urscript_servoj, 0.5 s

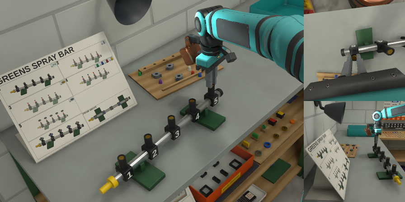R joints 13 -2 108 0 74 -33, 612 -125 122, 0 0 -100, -34 94 0, 15. Base. Camera -133 446 782, 72 -33 -61, -49 -87 -10
servoj([0.2220, -0.0357, 1.8857, -0.0021, 1.2922, -0.5688])
rq_move(221)
set_base([0.000, 0.000, 0.0000])

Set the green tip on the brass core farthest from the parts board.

servoj([0.2178, -0.0306, 1.8643, -0.0018, 1.3100, -0.5691])
rq_move(186)
